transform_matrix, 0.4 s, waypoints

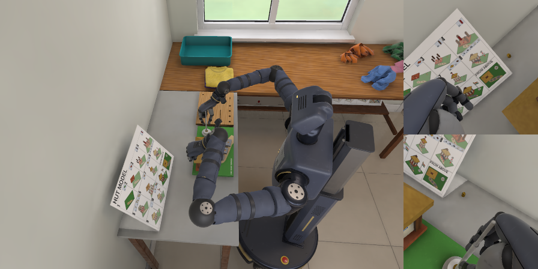R 542 -205 114, -11 27 -96, 91 42 2, 7, tips 15 31 124, 15 62 126, 7 44 70, -10 41 62, -22 40 57. L 484 98 209, 0 0 -100, -99 -13 0, 27, tips 14 -17 124, 15 -76 126, 6 -43 74, -10 -40 66, -21 -40 59. Base. Camera 201 717 1187, 24 -59 -77, -94 -33 -4
right matrix: -0.409 0.906 -0.107 0.542 0.865 0.422 0.271 -0.205 0.291 0.018 -0.957 0.114; gripper: 0.007; thumb: 0.015 0.031 0.124; index: 0.015 0.062 0.126; middle: 0.007 0.044 0.070; ring: -0.010 0.041 0.062; little: -0.022 0.040 0.057
left matrix: 0.133 -0.991 0.004 0.484 -0.991 -0.133 -0.001 0.098 0.002 -0.003 -1.000 0.209; gripper: 0.027; thumb: 0.014 -0.017 0.124; index: 0.015 -0.076 0.126; middle: 0.006 -0.043 0.074; ring: -0.010 -0.040 0.066; little: -0.021 -0.040 0.059
base: 0.000 0.000 0.000

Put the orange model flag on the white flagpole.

right matrix: -0.409 0.906 -0.107 0.542 0.865 0.422 0.271 -0.204 0.291 0.018 -0.957 0.124; index: 0.015 0.063 0.126; middle: 0.007 0.043 0.073; ring: -0.010 0.041 0.066; little: -0.021 0.039 0.060
left gripper: 0.028; thumb: 0.015 -0.017 0.124; middle: 0.006 -0.043 0.075
